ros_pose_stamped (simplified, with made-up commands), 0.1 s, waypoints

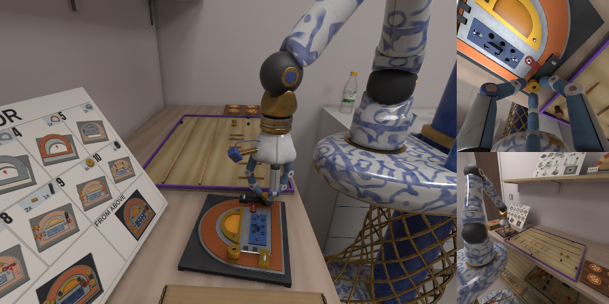R 386 232 46, 1 0 -100, 3 -100 0, 25, tips 0 -20 146, 19 10 147, -16 10 145. Base. Camera 451 669 348, 5 -90 -42, -100 -6 1
pose: {position: {x: 0.3862, y: 0.2321, z: 0.0460}, orientation: {x: 1.000, y: 0.017, z: 0.003, w: 0.001}}
gripper: {position: 0.0245}
thumb: {thumb_x: 0.0000, thumb_y: -0.0198, thumb_z: 0.1459}
index: {index_x: 0.0190, index_y: 0.0102, index_z: 0.1468}
middle: {middle_x: -0.0165, middle_y: 0.0103, middle_z: 0.1454}
base: {forward: 0.0000, left: 0.0000, turn_left: 0.000}

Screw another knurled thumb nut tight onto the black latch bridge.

pose: {position: {x: 0.3882, y: 0.2322, z: 0.0460}, orientation: {x: 0.870, y: 0.493, z: 0.006, w: 0.006}}
gripper: {position: 0.0240}
thumb: {thumb_x: 0.0000, thumb_y: -0.0208, thumb_z: 0.1469}
index: {index_x: 0.0185, index_y: 0.0097, index_z: 0.1463}
middle: {middle_x: -0.0175, middle_y: 0.0103, middle_z: 0.1464}
base: {forward: 0.0003, left: -0.0006, turn_left: 0.000}
